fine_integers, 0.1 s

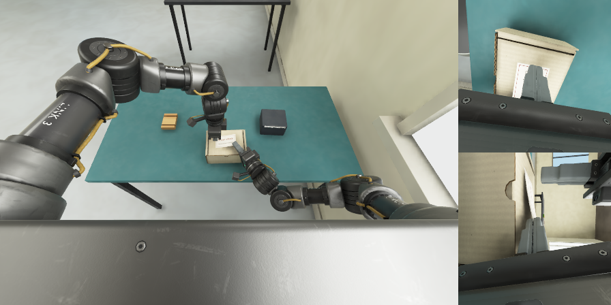R 509 -28 94, 85 51 -13, 2 21 98, 0. L 533 59 113, 3 5 -100, 100 3 3, 0. Base. Head 0 60. Camera 117 0 715, 50 0 -87, 0 -100 0
50903,-2825,9422,8019,17528,13975,1,53252,5901,11280,-21793,-22437,-920,0,0,0,0,-11,10521

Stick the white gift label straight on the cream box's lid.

50889,-2851,9419,8023,17531,13976,0,53261,5751,10877,-21813,-22415,-921,437,15,0,2,-9,10518
